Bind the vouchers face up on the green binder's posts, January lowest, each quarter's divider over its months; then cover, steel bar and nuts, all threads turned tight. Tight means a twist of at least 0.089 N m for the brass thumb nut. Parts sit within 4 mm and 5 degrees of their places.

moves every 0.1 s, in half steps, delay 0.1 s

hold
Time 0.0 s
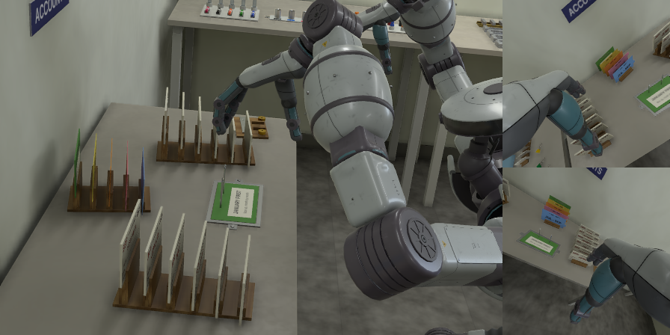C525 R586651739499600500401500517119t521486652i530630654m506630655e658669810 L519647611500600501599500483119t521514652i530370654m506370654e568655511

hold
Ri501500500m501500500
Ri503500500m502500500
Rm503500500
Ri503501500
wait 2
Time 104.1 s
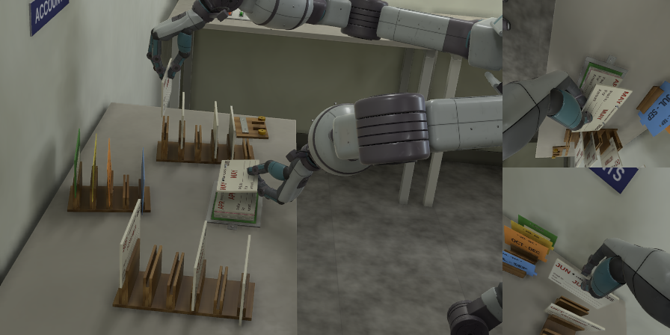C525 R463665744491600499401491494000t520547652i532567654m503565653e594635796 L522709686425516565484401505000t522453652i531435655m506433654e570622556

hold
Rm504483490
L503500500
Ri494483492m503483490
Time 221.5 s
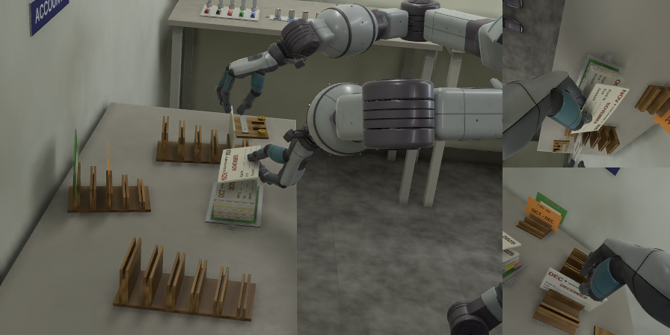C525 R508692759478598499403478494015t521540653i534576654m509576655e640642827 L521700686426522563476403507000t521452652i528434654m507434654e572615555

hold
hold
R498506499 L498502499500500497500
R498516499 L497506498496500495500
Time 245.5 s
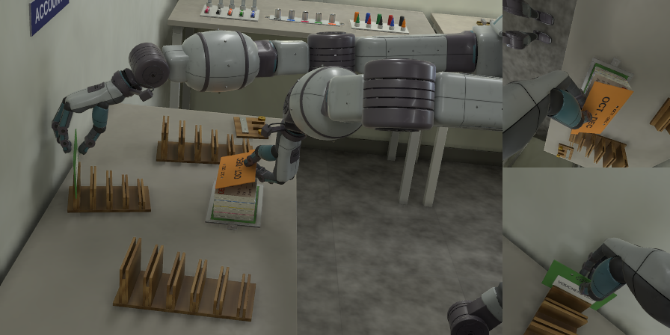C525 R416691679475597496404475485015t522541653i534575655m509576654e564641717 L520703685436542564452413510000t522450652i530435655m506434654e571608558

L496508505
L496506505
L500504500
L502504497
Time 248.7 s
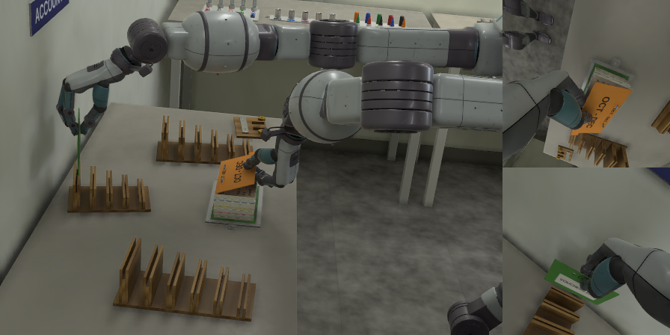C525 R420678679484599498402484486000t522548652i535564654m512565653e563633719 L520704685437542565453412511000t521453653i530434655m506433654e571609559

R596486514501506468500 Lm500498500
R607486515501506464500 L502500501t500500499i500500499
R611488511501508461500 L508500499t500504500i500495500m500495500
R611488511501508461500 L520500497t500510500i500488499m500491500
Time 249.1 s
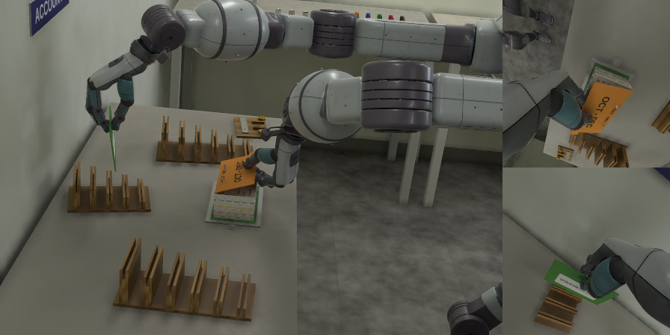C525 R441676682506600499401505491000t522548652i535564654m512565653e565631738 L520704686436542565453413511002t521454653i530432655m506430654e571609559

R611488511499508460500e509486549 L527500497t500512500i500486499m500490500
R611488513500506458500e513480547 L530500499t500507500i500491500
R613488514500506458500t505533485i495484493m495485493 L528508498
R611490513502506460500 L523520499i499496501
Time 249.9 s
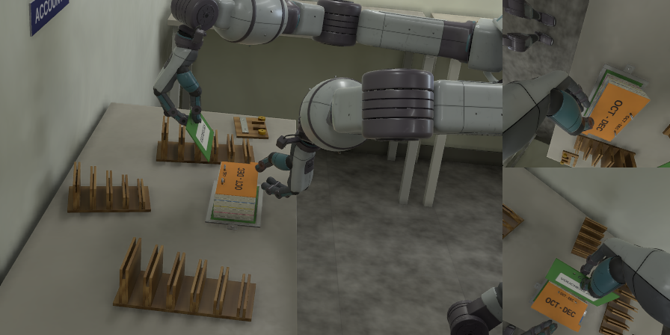C525 R487673687553585497415553501000t522548652i535565654m505565653e570630758 L530708685437542565453413511023t521464653i530419654m506420654e571612557

R586490510501504468500 L517478500502500514500i500502500
R561496507502504477500 L507480500502498524500i500501500
R532498503501502486500 L496484499504498532500
Rt504533485i494483492 L490486500503500537500
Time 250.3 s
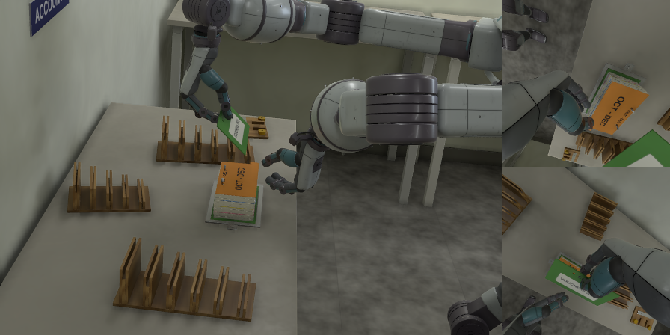C525 R501671689565576496424565504000t522548652i535565654m506565653e572631762 L531704685431532565466406509023t521464653i530421654m506420654e572615554

L490486500504500540500e502548487
R500498500500500497500 L489482502505498541500e501552491
Rt504532485i497481491 L492484501505498541500
L489484502505498541500
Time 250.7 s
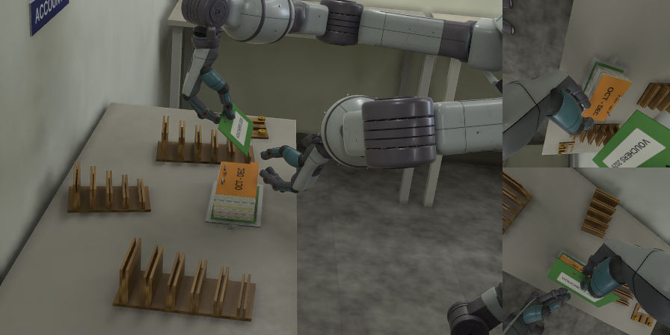C525 R501671689567575495426567504000t521549652i530566654m506565653e572631762 L529699685425511565492401507023t521464653i530421654m506420654e573624552

L489484502505500541500
L487484501505500541500
Rt504532485i502479490m501488494 L488486499504498542500
L487486501504498542500
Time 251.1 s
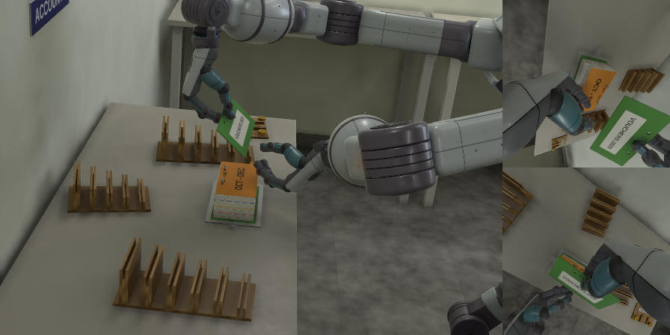C525 R501671689567574495426567504000t521549652i527566654m506564652e572631762 L526695685425488565520402505023t521464653i530421654m506420654e573635551

L487486501505498541500
Rt503531485 L484484501505498541500
L486486499505500541500e504546508
L484484501505500541500
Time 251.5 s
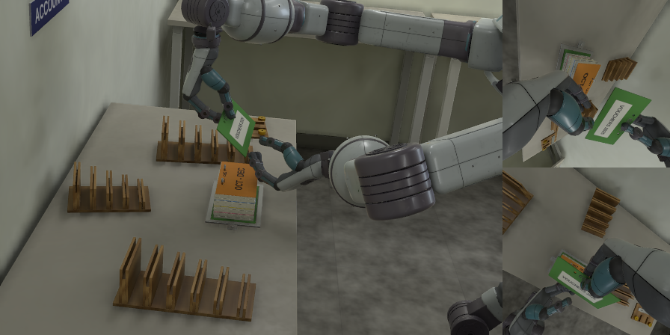C525 R502671689567574495426567504000t521549652i528566654m506564653e572631762 L524691685430466563546411503023t521464653i530421654m506420654e574645552

Rt502531485 L482482502504500532500
L476480502504498522500
L472476502501498513500
L469474502
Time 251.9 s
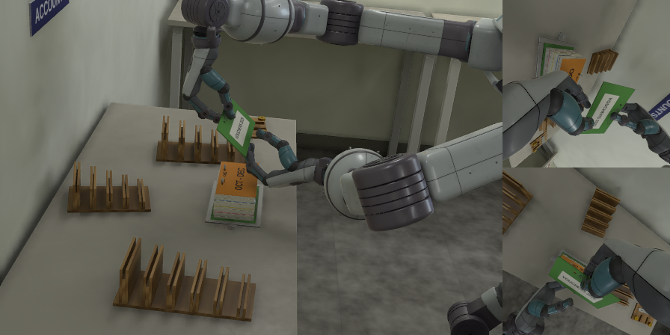C525 R501671689567574495426567504000t521549652i528566654m506564653e572631762 L519686686437454562560420502023t521464653i530421654m506420654e574649553

Rt501531485 L470474501
L477482501
L487490501
Rt500531485
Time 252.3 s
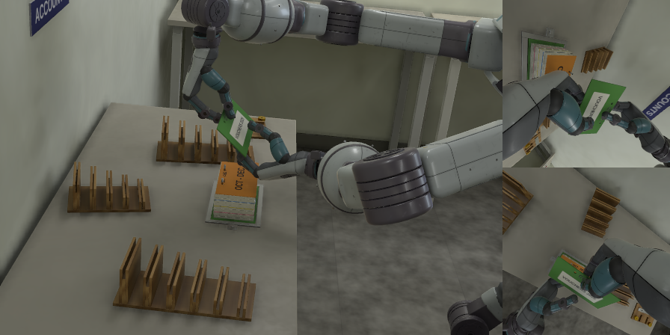C525 R502671689567574495426567504000t521549652i528566654m506564653e572631762 L515682686437453562561421502023t521464653i530421654m506420654e574646553

hold
hold
hold
Rt499531486m501489494 L502506501504504501500i500501500m500501500
L500512503509508501500t500497500i500504500m500504500e505512494
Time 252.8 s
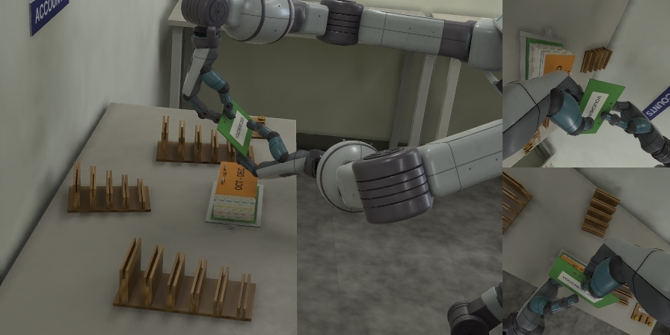C525 R502671689567574495426567504000t521549652i528566654m507564653e572631762 L515682686438453562561421501022t521464653i530421654m506421654e574646553

L500518503510510503500i500504500
L502516504510510503500t500497500i500504500m500504500
L503512502t500497500i500505500m499504500
Lm499504500
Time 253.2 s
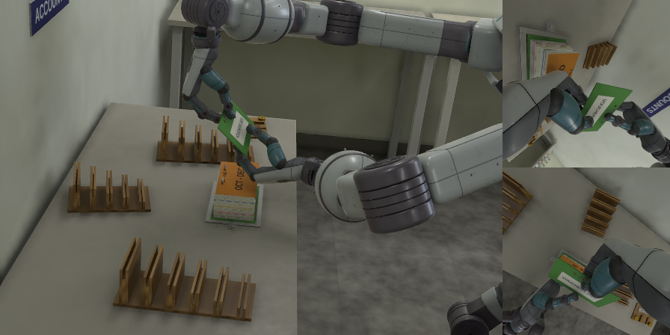C525 R501671689567574495426567504000t520549652i528566654m508565653e572631762 L515685687442448563562422492014t522460653i530426655m506425654e575650552

R500500500t498531485i501479490 Lt500497500i500505500m500505500
Lt500497500i500505500m500505500
Lt500497500i500505500m500505500
Ri498484493m500486493 Lt500497500i500505500m500505500
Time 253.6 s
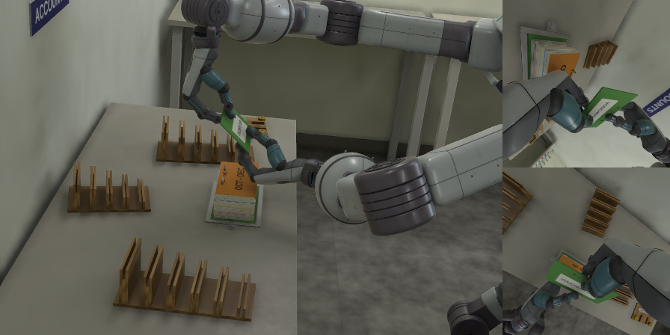C525 R501671689567574495426567504000t520548652i532564654m508566654e572631762 L515685687442448563562422492005t522457653i530432655m506431654e575650552

Lt499497501i500504500m500504500
L500500500t499500500i500501500m500501500
Lt501487495i500508496m501504497
Lt503473489i499516492m501509495
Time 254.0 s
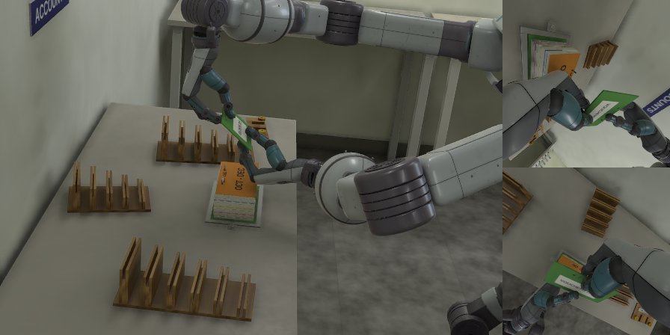C525 R501671689567574495426567504000t520549652i533564654m511566654e572631762 L515685687442448563562422492001t521455653i530436654m506433655e575650552

Lt505465483i499522488m501512493
R500500500t498516494i499492497m498492496 Lt505467485i499521490
R500500500502502501500t499500500i500499500m500499500 L500500500499500502500t505467485m501513494
Rt500499500i500501500m500501500
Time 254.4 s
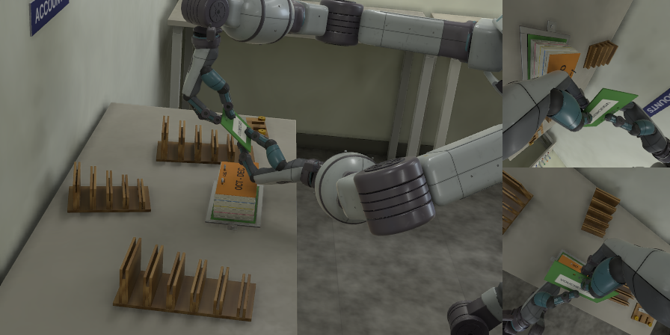C525 R501671689566575495426567504000t520547652i534565654m511566654e572631762 L515685687442448563562422492000t522453652i530437654m506434654e575650552

R500500500500500500500 L500500500502500501500i498521489
R497496500498498499500t500500499i499501499m500502499 L503502500501502498500
R490490500m500502500 L507506500
R485478507t500496500i500505500m500505500 L511510498499500494500
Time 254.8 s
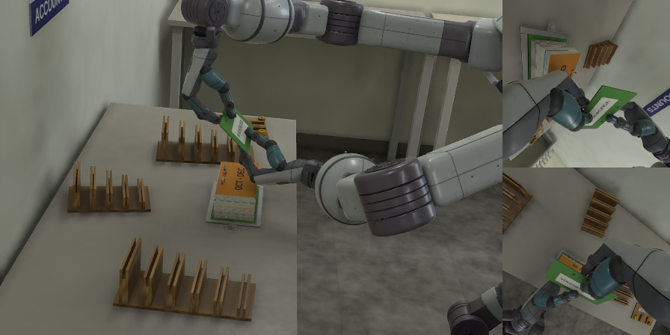C525 R501670689567574495426567504002t520545652i533567654m511568654e572631761 L516685687443448563562422492000t522453652i531437654m507435654e575650551

R486470517500500503500t500491500i500512500m500510500 L514514498498500486500
R492474539501498508500t501487501i500517500m499512500e513478529 L512514497496498478500
R504488567501498513500t501488501i500514501m499512501 L510510500495498469500
R515508592500498517500t501493501i501507501m499507501 L509510501494500464500e493448500
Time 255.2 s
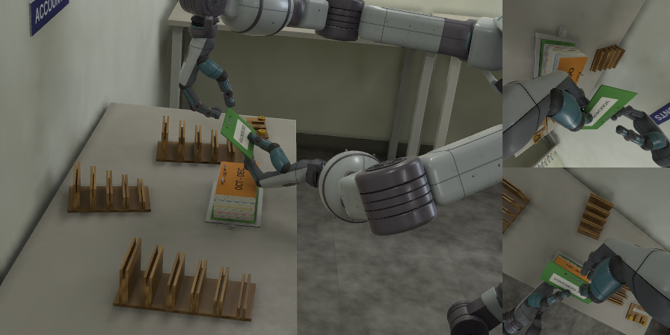C525 R499666696563577497423563503028t521534653i533583654m510581654e574627766 L518689686435457563551414494000t522453652i531437654m507435654e575648550

R519522607499498519500t500498500 L506508502494500461500
R519528610499496519500m499501500 L504508501492500460500
R521530608500496520500 L504508501492498460500
R519530607500498520500e571516593 L504506498492498460500
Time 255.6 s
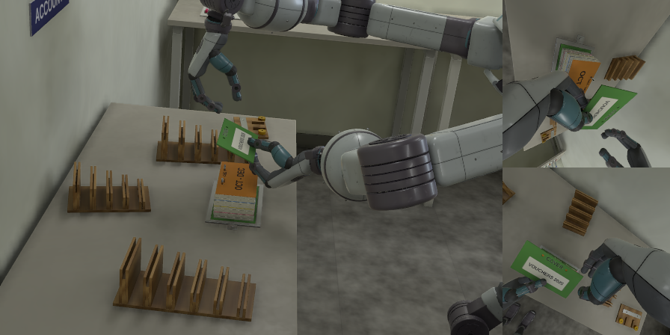C525 R502672717552585497415552501032t521532653i534584655m509584655e585632786 L519692686427479565525403497000t522453652i531437654m507435654e574635551

R521530608500498520500e576516589 L503508500491500461500
R521530611500498517500e578514583 L503508500492500463500
R522532610500496517500e582520578 L502510501494500461500t505467484
R519530610500498520500e582512574 L503508500492498460500
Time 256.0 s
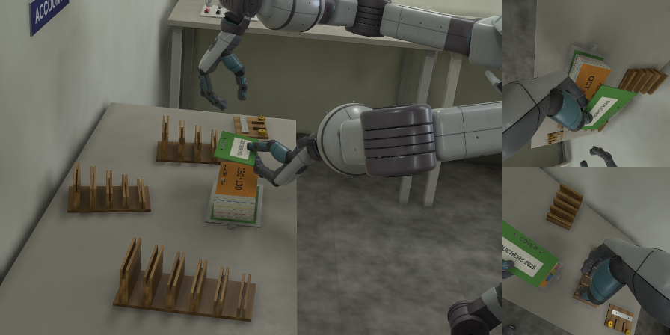C525 R506678739541591499409541500032t521532653i534584655m509584655e601635803 L520695686424502565499400502000t522453652i531437654m507435654e572622553

R522530607500498520500 L501508498492500460500
R522530610500498520500 L501508498492500460500
R521530608500496520500 L500508500492500463500
R521532608500496520500 L499506502492500470500
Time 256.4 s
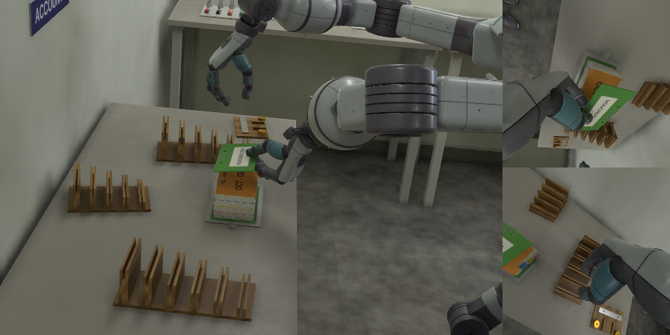C525 R509684761527596500404527498032t521532653i534584655m509584655e618638817 L520697686427524564473404506000t523453652i531437654m507435654e572606558

R521532608499496519500e593506549 L499504502495500479500
R521532608500498520500e589498544 L498502499497500488500
R521530608500498520500
R522532607500498520500 L501502498500500497500
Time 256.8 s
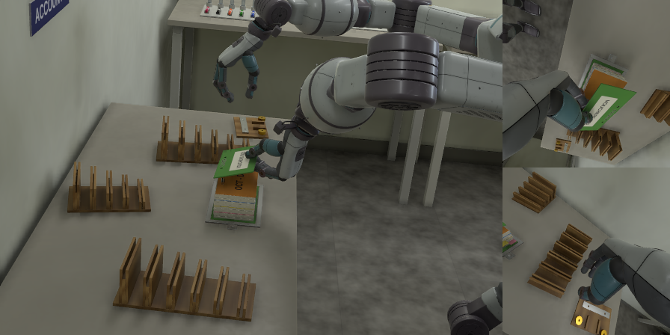C525 R512691782514599500401514496032t521532653i534584655m509584655e636638826 L521698686430533563463407508000t523453652i531437654m507435654e572599562

R522530610500498520500
R522536607499498519500
R520538598500496517500
R516546578499498514500
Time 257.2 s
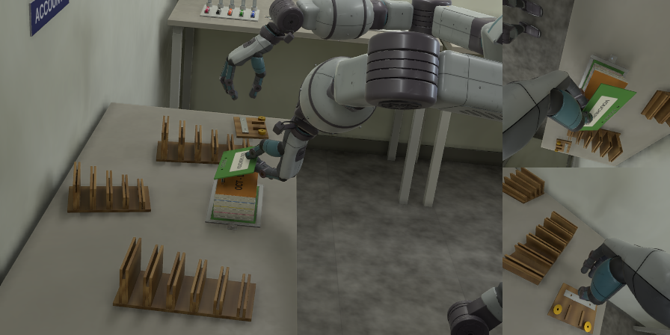C525 R516697804501600500400502494032t521532653i534584655m509584655e651639831 L521698686430533563463407507000t523453652i531437654m507435654e572599562

R510556551500498510500
R504556525501500506500e515500503
R501544508500500503500e504502501
R499524502e500500500
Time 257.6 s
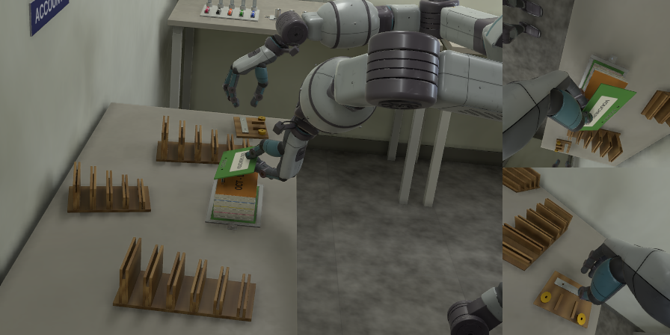C525 R517707811496600500400496493032t521532653i534584655m509584655e655639832 L520698686430533563463408507000t523453652i531437654m507435654e572599562

Re498506499
hold
hold
hold
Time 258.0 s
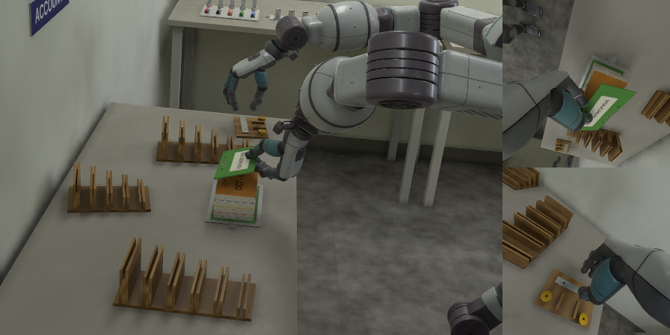C525 R517709811496600500400496493032t521532653i534584655m509584654e655640832 L521698686430533563463407507000t523453652i531437654m507435654e572599562

R500500500 L500502500501496496500
L500506503503494490500
L500510503505492486500
L500514503506492485500
L502516501t506467485m500512493
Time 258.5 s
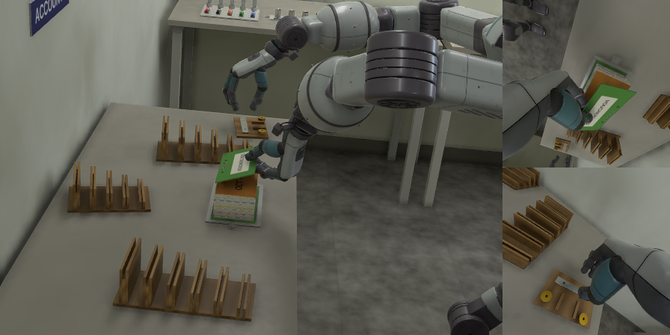C525 R517709811496600500400496493032t521532653i534584655m509584655e655640832 L521700686430537561456410504000t523453652i531437654m507435654e571599563

L499514502501498496500
L498512503
L496508505
L498506506
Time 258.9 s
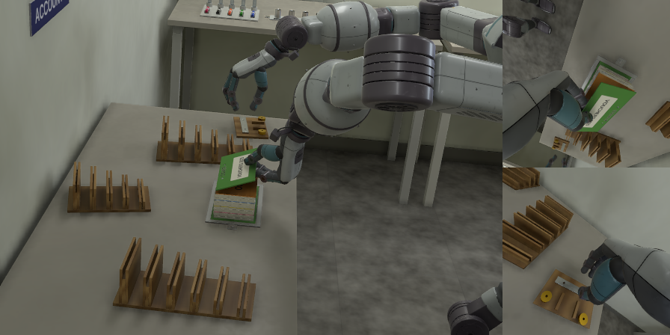C525 R517709811496600500400496493032t521532653i534584655m509584654e655640832 L520702687430538560453412502000t523453652i531437654m506435654e570601564

L498504503
L499504502
L498504499
hold
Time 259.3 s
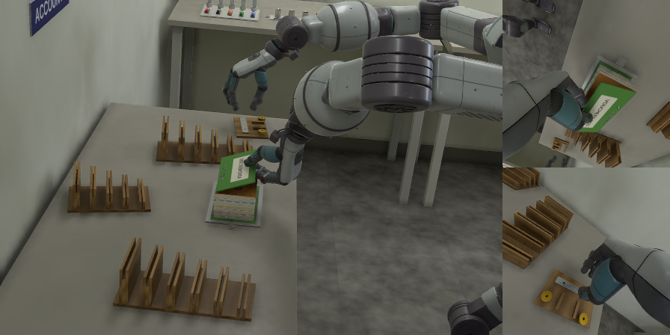C525 R517709811496600500400496493032t521532653i534584655m509584655e655640832 L520703687430538560453412502000t523453652i531437654m506435654e570601564

hold
hold
L500500500t504475490i498517492m500509495
L500500500499502502500t501491498i499506498m500503499
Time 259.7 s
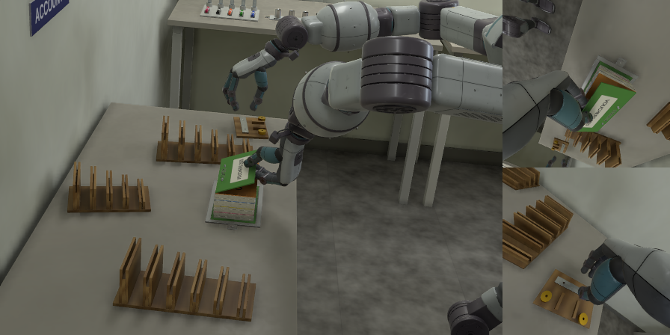C525 R517709811496600500400496493032t521532653i534584655m509584655e655640832 L520703687430538560453412502000t523453652i531437654m506435654e570601564

L500502500500502500500t500501500i500499500m500499500
L500500500501500498500
L500500500t500500499m500499499
L504500501t500500499i500500499
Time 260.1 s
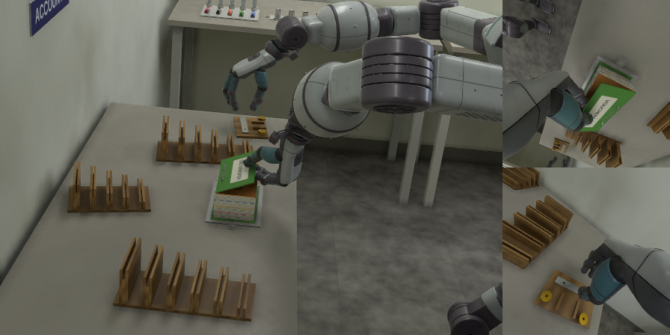C525 R517709811496600500400496493032t521532653i534584655m509584655e655640832 L520703687430539561453412502001t522455652i531435654m506433654e570601564

L516500499t500502500i500497500m500497500
L527502497t500507500i500490500m501491500
L531504498t500511500i500486500m500488500
L531512498t499507501i499489501
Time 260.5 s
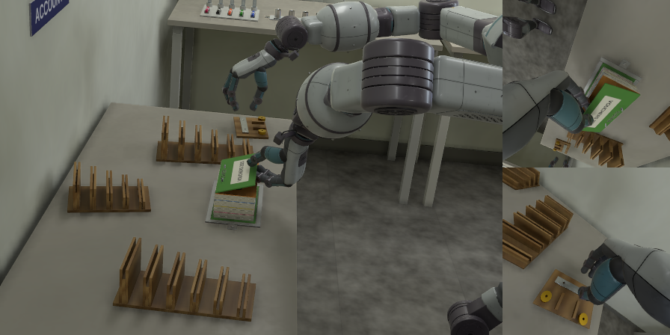C525 R517709811496600500400496493032t521532653i534584655m509584654e655640832 L525704687430539560453412502015t522461652i531426654m506425654e571602562

L526520499t499503501i499495501m500496501
L521526498t499499501i499497501e496518502
L521518498i500497501
L526498494499500502500i500499500
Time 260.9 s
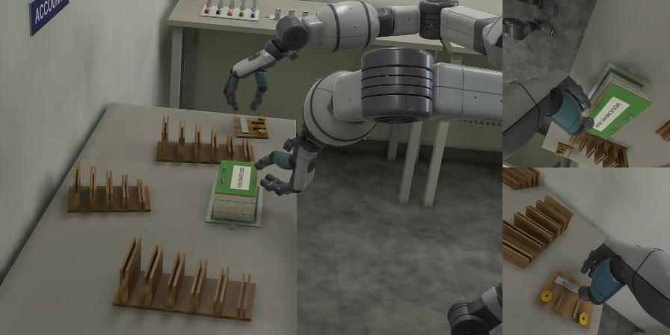C525 R517709811496600500400496493032t521532653i534584655m509584655e655640832 L529707686430538560453412502023t521464653i530421655m506421655e570605561

L526486474500500507500
L519476452500502517500
L508476420500502527500
L505474397502502536500
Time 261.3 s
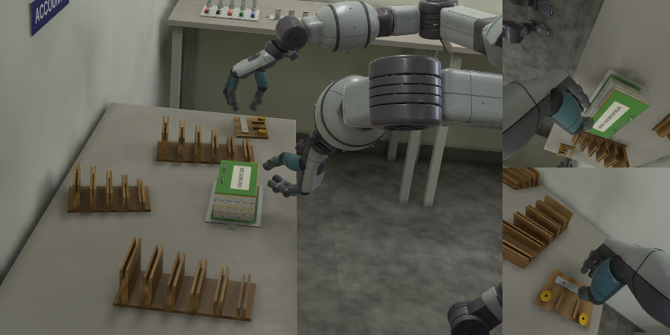C525 R517709811496600500400496493032t521532653i534584655m509584654e655640832 L533703678427531561463407503022t521464653i530421655m506421655e575607551

L500476384501502540500
L499476381500502542500
L499474381500502542500
L501476382501502543500
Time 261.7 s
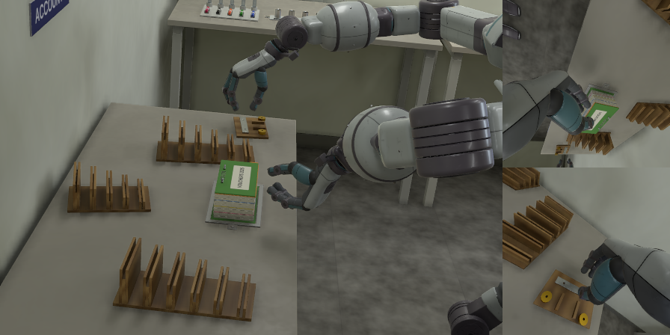C525 R517709811496600500400496493032t521532653i534584655m509584654e655640832 L533698654422511562489401504022t521463653i530420655m506421655e593616526

L498476386501502543500
L498478393502502538500
L498482417501502530500
L500490446500500520500
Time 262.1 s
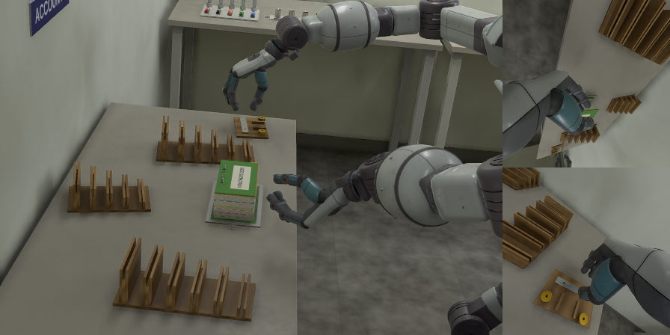C525 R517708811496600500400496493032t521532653i534584655m509584655e655640832 L533692633423491563515401504022t521463653i530420655m506421655e617626507

L499496474500500510500
hold
hold
hold
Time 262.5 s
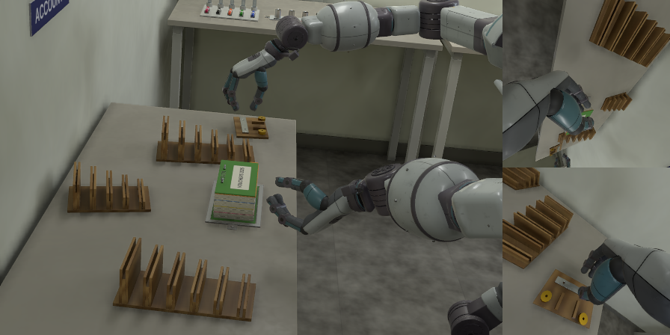C525 R517709811496600500400496493032t521532653i534584655m509584655e655640832 L533692630424488564519402504022t521463653i530420655m506421655e621628505

hold
Rt500499501i500502501m500499500
Rt500489503i498513503m499490493
Rt500474503i494529502m498477473
Rt501466500i491536498m499474455
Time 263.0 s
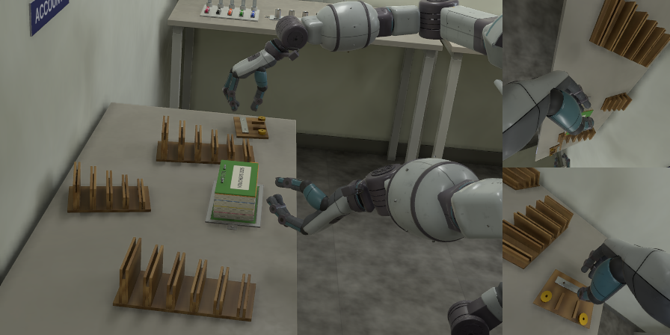C525 R517709811496600500400496493044t521521656i532598658m508572645e655640832 L533692630424488563519402504022t521463653i530420655m506421655e621628505

Rt501466496i493531495m500484453
Ri493518496m501493467
Rt500488497m501497487
Rm501499493
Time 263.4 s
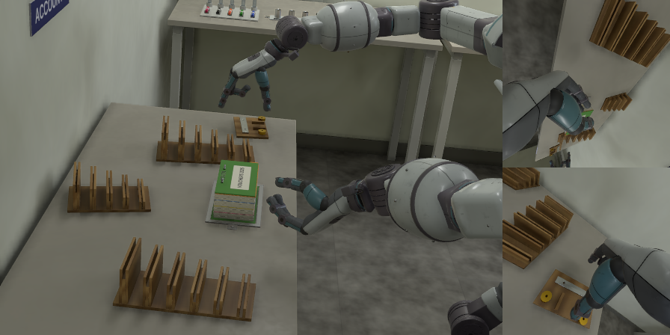C525 R517709811496600500400496493084t522488652i522629653m508555596e655640832 L533692630424488563519402504022t521463653i530420655m506421655e621628505

hold
hold
Rm500500499
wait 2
Rt500507502i500491502
R500502500t500511502i500488502
